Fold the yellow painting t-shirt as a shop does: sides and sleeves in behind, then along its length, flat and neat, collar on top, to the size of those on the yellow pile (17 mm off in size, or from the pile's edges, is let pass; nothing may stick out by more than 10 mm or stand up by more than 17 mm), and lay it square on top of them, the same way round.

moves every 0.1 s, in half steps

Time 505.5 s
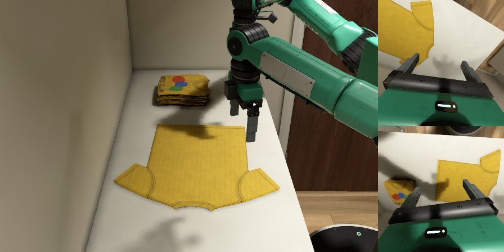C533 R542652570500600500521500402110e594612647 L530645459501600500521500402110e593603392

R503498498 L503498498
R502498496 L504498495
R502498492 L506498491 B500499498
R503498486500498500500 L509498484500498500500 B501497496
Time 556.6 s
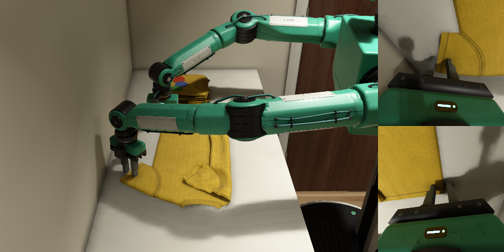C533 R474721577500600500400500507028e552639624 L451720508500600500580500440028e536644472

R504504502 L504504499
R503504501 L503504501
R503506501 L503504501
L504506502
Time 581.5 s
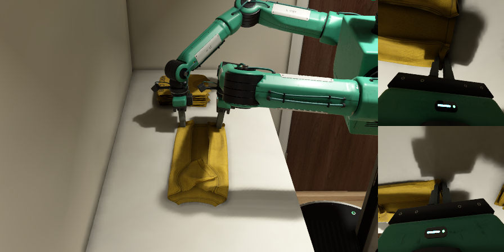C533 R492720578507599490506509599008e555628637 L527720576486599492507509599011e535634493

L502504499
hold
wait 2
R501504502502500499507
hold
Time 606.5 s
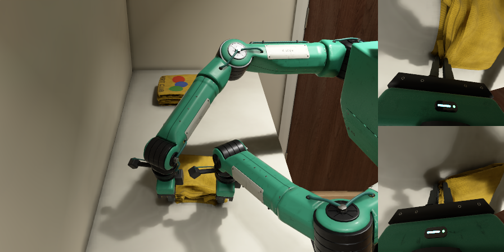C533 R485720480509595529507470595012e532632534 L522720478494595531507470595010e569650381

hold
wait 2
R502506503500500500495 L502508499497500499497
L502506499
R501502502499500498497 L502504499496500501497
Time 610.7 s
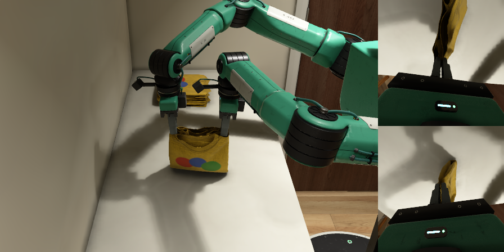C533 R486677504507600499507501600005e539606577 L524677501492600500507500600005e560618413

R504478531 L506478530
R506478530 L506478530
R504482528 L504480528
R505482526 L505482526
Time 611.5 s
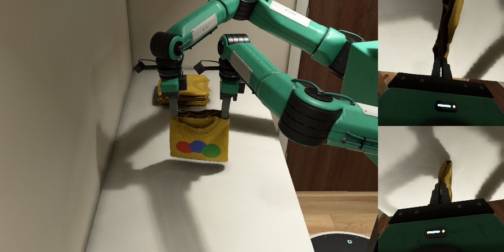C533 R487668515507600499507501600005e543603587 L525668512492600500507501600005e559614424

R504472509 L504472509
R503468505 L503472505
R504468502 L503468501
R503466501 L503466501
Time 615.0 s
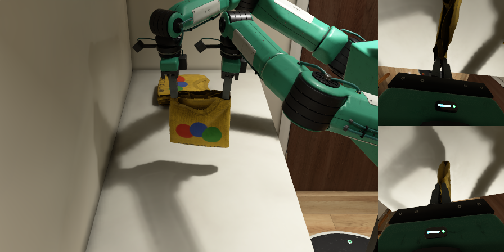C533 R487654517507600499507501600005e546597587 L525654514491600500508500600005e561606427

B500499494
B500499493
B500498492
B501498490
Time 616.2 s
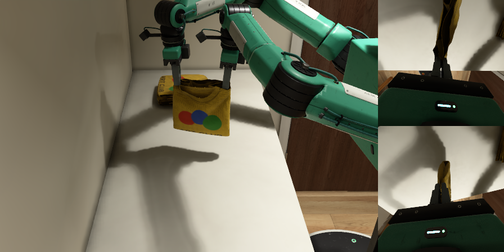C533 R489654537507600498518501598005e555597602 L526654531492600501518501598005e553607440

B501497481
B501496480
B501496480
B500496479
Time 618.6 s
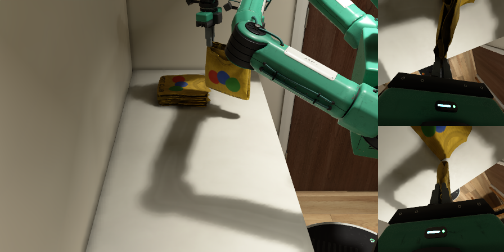C533 R519654615506600495556501583005e606597646 L550654594493600504557501582005e538606500

B500496479
B501496479
B501496480
B501496480
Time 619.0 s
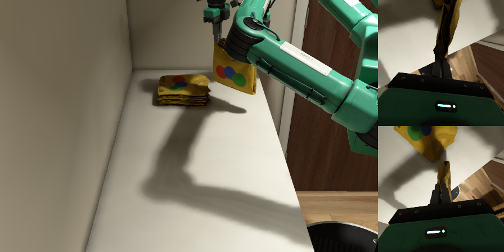C533 R526654625505600495562501579005e615597651 L556654602493600505562501578005e538606509

B500497481
B500497482
B500497483
B501497485
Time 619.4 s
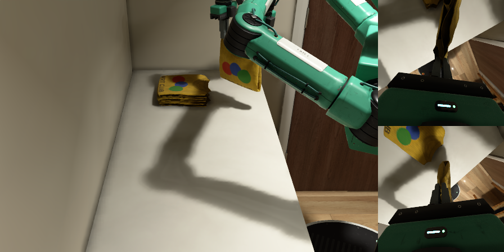C533 R533654634505600495566501575005e623597654 L562654609493600505566501575005e538606517

B501497485
B501497486
L501498497 B500498487
B500498489
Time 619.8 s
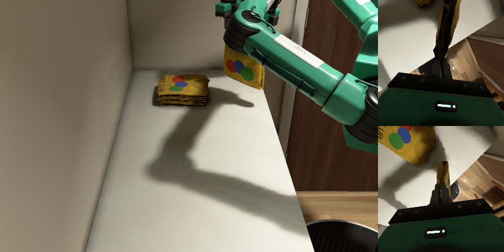C533 R538654640505600494569501572005e629597657 L566654614494600505569501572005e539606524

B500498490
B500498491
B500499491
B501499493
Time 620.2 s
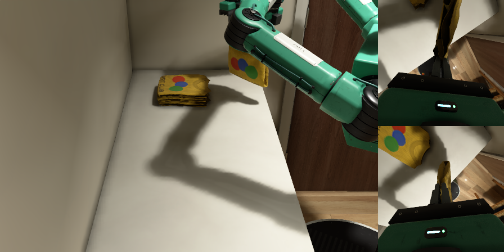C533 R542654644505600494571501570005e634597658 L569654617494600506572501570005e539606528

B501499495
B500499496
B500499497
B500500498
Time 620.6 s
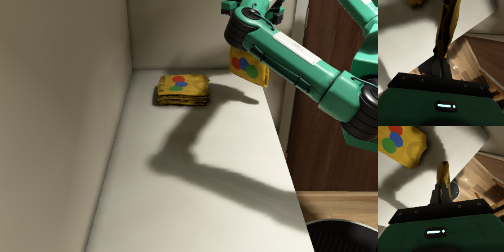C533 R544654646505600494572501569005e635597659 L571654619494600506572501569005e539606530

hold
hold
hold
hold
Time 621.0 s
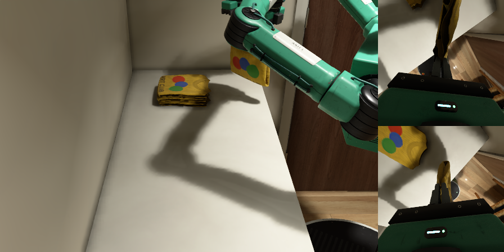C533 R544654646505600494572501569005e636597659 L571654619494600506573501569005e539606530

hold
hold
hold
hold
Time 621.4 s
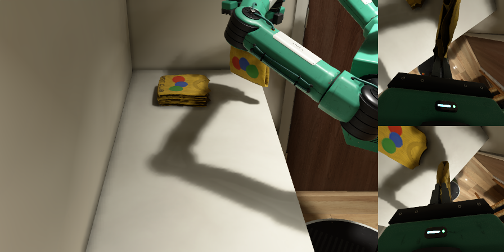C533 R544654646505600494572501569005e636597659 L571654619494600506573501569005e539606530

hold
hold
R496496498 L495496496
R492496498502502499500 L491496497501500497500
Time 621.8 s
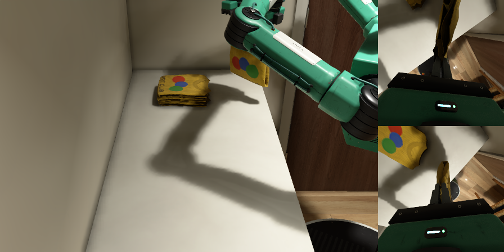C533 R544654646504600494572501569005e635597659 L570654619494600506573501569005e539606530

R489496498502504499500 L485496496501502497500
R487496499 L481496496500504500500
R484494501501504502500 L479494497500504500500
R481494501501506502500 L479494497500504500500
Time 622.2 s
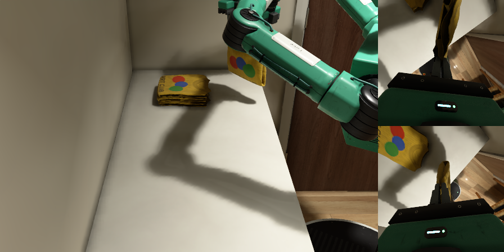C533 R541653647505600495574500567005e632597657 L566653619495600506574500567005e538607528

R481494501500506500500 L475494495500506500500
R478494500500506500500 L471494496501506502500
R475492502500506500500 L469492497501506502500
R474492501500508500500 L469492497500508500500
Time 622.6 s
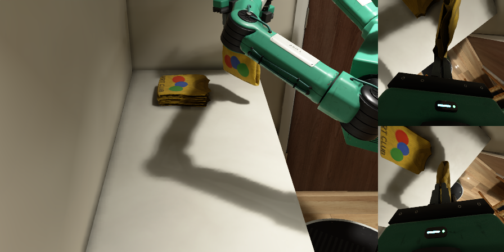C533 R537652647504600494576500564005e628598655 L561652619495600506576500565005e536608527

R472492502498508504500 L466492496498508504500
R471492503496508508500 L464492497496508508500
R471492503495508511500 L463492498492508510500
R469492501493508512500 L462492497492508510500
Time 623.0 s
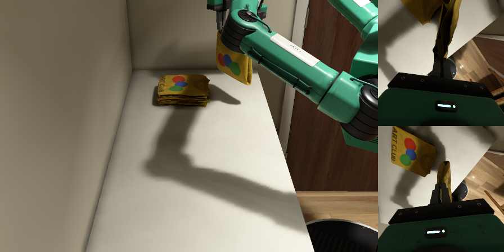C533 R529651649500600491580505559005e624599653 L552651619491600503580506559005e537607527

R468492502493508512500 L459492496493508512500
R465492502493508512500 L455492494493508512500
R463492503493510512500 L455492497493510512500
R463492503492510513500 L455492497493510512500
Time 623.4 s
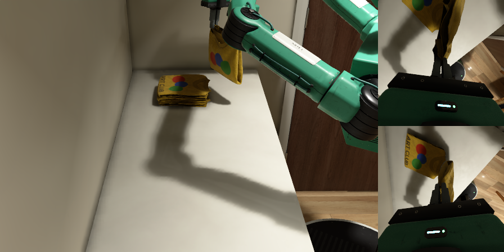C533 R522650650491599486583515553005e621602652 L542650619483599499583515553005e538606528

R463492503492510513500 L453492498493510514500
R463494503492510513500 L453492498493510514500
R462494501494510513500 L452494496493510514500
R461494502494510513500 L449494496494510513500
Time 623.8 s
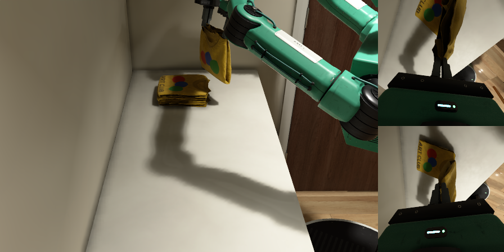C533 R513649651480596481585526546005e618605651 L532649619473596495585526546005e540604529

R461494502493510514500 L449494496494510513500
R461496502493512514500 L448496498494510513500
R461494502493512514500 L450496500494510516500
R461494502496510515500 L450496497494510516500
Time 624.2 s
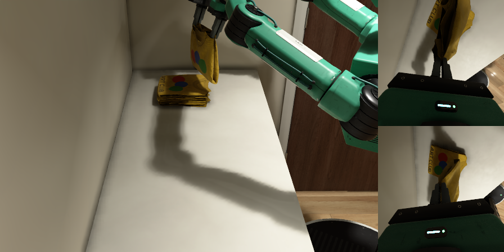C533 R505648652470593479585536538005e614608650 L522649619464593493585535539005e540604529

R461498502496510515500 L449496496496510515500
R460498501494510516500 L447496497496510515500
R460498501494512516500 L448498498496512515500
R462498504496512515500 L450500500496512515500
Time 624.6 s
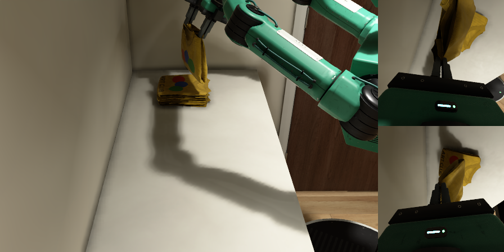C533 R495648654457587478583548529005e611611649 L509648619452588493583548529005e540604530

R463498503496510515500 L448500498496510515500
R462498501496510515500 L450500497496510515500
R461500500497510514500 L450500497496510515500
R462502501498510516500 L450500497496510515500
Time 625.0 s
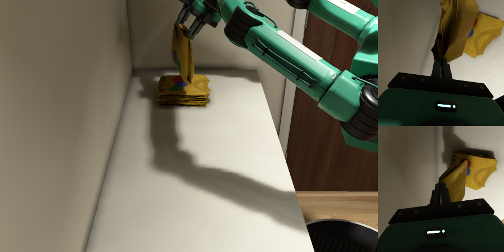C533 R486649655447582478579557521005e607614647 L497649619443582493579557521005e540605530

R465500502498510516500 L453500498497510514500
R467500501496510515500 L454502500498510516500
R466502499497510514500 L456502498498510516500
R466502499497510514500 L456502498497510514500
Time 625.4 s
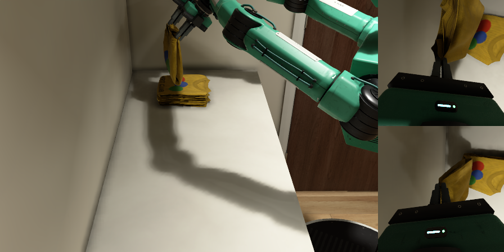C533 R478650656437575481574566514004e605617645 L487650620434575496574566514005e539607529

R468500500497510514500 L456502498499508513500
R471502500499508513500 L457502497499508513500
R471502500499508513500 L460500498499508513500
R473502499499508513500 L463500498501508512500
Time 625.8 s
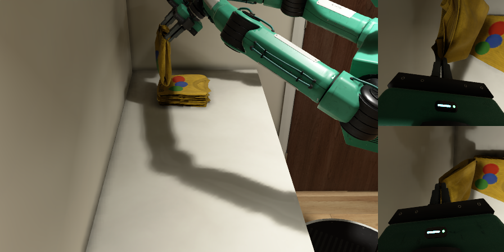C533 R471651657429569484568573508004e601621643 L477651620427568500568573508005e537609529

R476502499501508512500 L466502499499508510500
R476502499499508510500 L467502498499508510500
R477500498499508510500 L470502498499506510500
R480500499499506510500 L470502498499506510500
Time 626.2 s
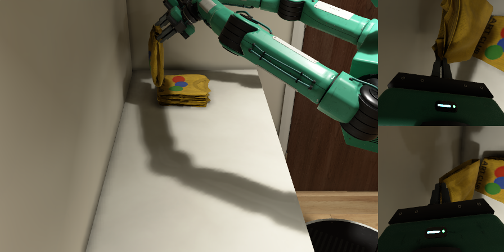C533 R465652657423563488563578504004e599623640 L469652621422563503563578504005e536611528

R483502497499506510500 L474502501499506510500
R484502498498506508500 L477500498501506509500
R487500499500504507500 L482500498500504507500
R488498496502504506500 L481500496499504506500
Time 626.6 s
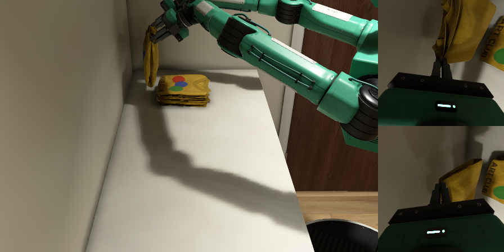C533 R461652658419558490559581502004e596626637 L464652621419558506559581502005e535612527

R491500497501504504500 L484500498501504504500
R495500496501504504500 L489500498501502504500
R499498496 L495498496
hold
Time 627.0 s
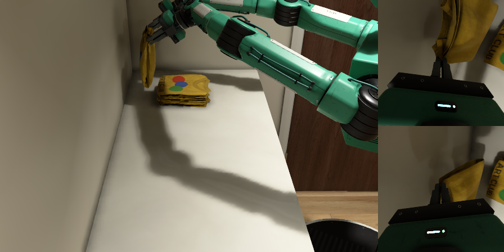C533 R458653658417556493556583501004e594627636 L461653621417556508556583501005e535613527

hold
hold
hold
hold
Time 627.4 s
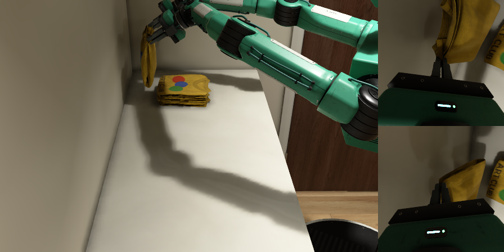C533 R458653658417556493556583501004e594627635 L461653621417556508556583501005e535613527

R508498497
R509498496 L503498498
R509496496
hold
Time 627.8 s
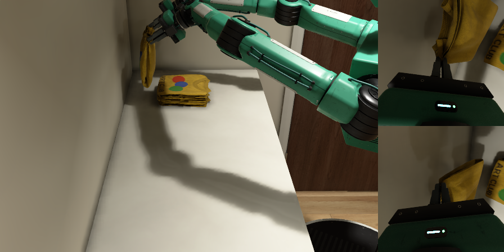C533 R459653658417556493556583501004e595627637 L461653621417556508556583501005e535613527

hold
hold
L502496499
hold
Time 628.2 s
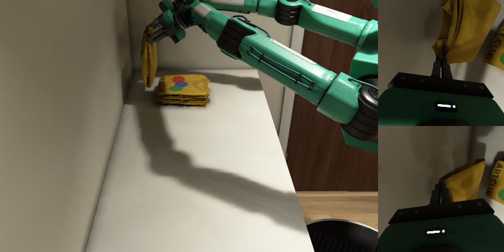C533 R459653658417556493556583501004e595627637 L461653621417556508556583501005e535613527

hold
L502498496
hold
hold
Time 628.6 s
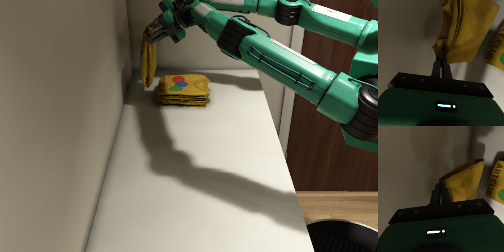C533 R459653658417556493556583501004e595627637 L461653621417556508556583501005e535613527

hold
hold
R507502496498498501500 L502502496
R506506494 L501506494501502502500
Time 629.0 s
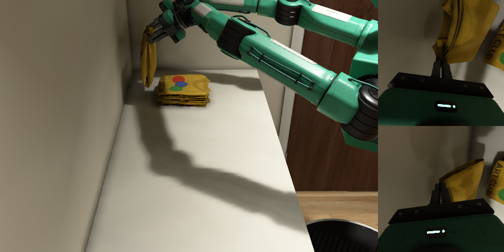C533 R459653658417556492556583501004e596627637 L461653621417556508556583501005e535613527

R506512494 L499512496
R506512494500500500500 L499512496
R507514496 L501516494
R507516496 L501518494
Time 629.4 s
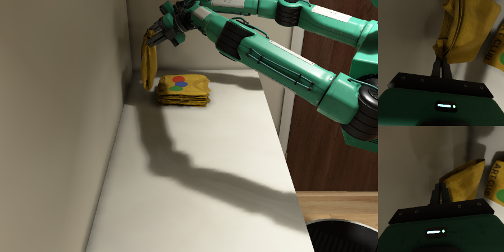C533 R459656657417556492556583500004e596628638 L461656621417555509556583501005e534614526

R506520494 L501520494
R507522496 L502520496
R508522497 L502522496
R512520497 L507522496
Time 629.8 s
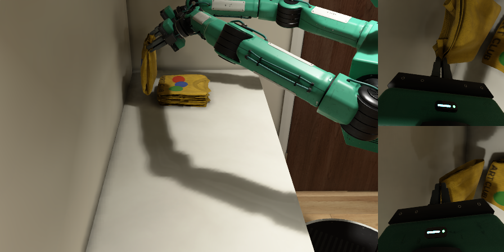C533 R460661657417556492556583501004e597630640 L461661620417555509556583501005e533616526

R514518496e504504507 L512518497
R517514496 L515514497
R522508497 L519510497
R528506496 L525508498499500498500
